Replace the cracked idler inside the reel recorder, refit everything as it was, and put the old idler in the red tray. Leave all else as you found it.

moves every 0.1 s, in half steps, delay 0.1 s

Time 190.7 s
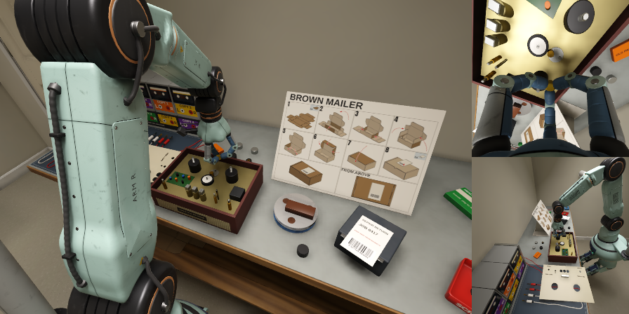C541 R472625392500600500543500590010t500487632i510507632m487506632e458513322

R465548479
R485544491
R498530497
R502514499
Ri478484476m526488474
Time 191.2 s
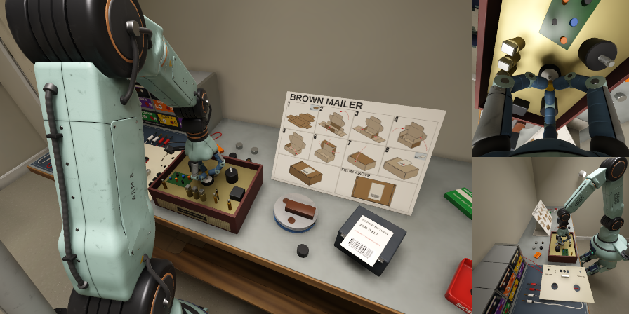C541 R466635388500600500543500590010t500487632i510507632m487506632e458515325

hold
hold
R498506501
R498512501
R500510500
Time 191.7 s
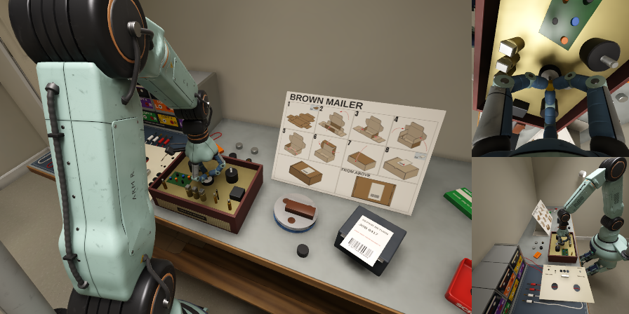C541 R466636388500600500543500590010t500487632i511507632m488507632e458515326

hold
hold
R500500500
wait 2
R497500500
R496502498
R499506498
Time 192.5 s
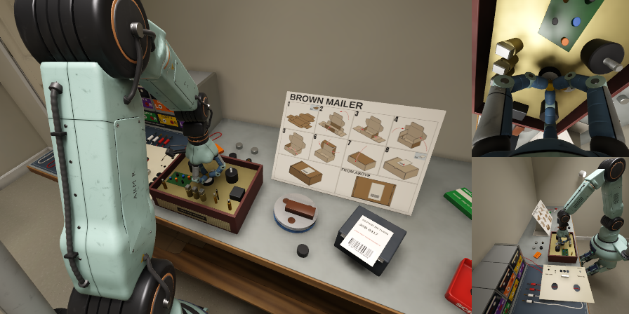C541 R466637388500600500543500590010t500487632i511507632m488507632e458515326

R500508500
R500506500
hold
hold
hold
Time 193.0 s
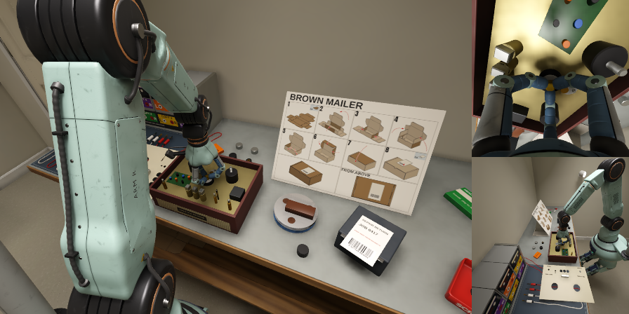C541 R466638388500600500543500590010t500487632i511507632m488507632e458516327

Rt500509494i487491490m515493489
R500498500t500499500i499500500m501500500
R500496500t500498500i502501500m498501500
R500494500t500496500i503502500m496502500
R500488500i503502499
R500484500t500497500
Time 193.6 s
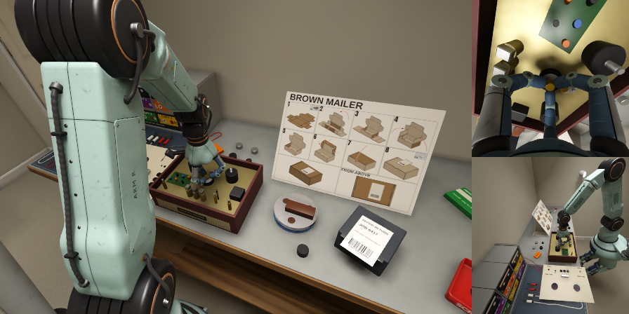C541 R466637388500600500543500590017t500483632i513508632m485508632e458515326

R500488500i502501500
Ri502501501m499501500
hold
hold
R500500500t500505500i496497500m504498500
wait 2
